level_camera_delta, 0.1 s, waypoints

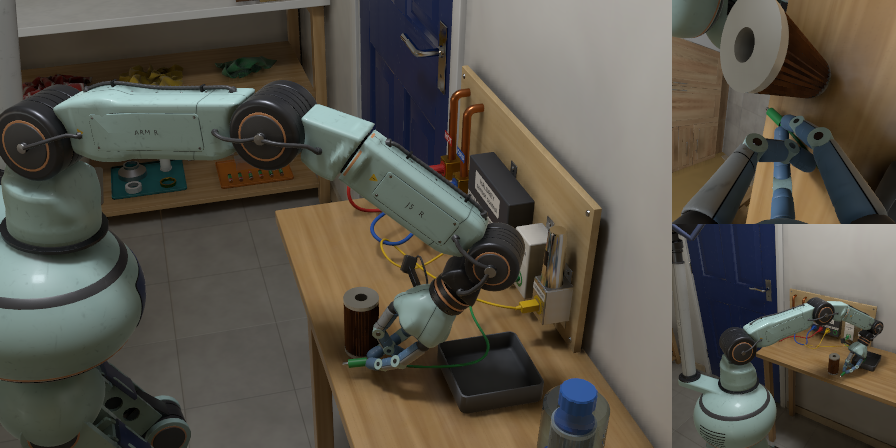R 33 881 1025, -64 76 10, 75 65 -12, 11, tips 0 26 110, 7 0 150, -8 1 150. Base. Camera 920, -2 53 85, 100 3 0

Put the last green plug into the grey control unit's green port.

R529458497500515483489t500500500i494501497m508499496 B500500500
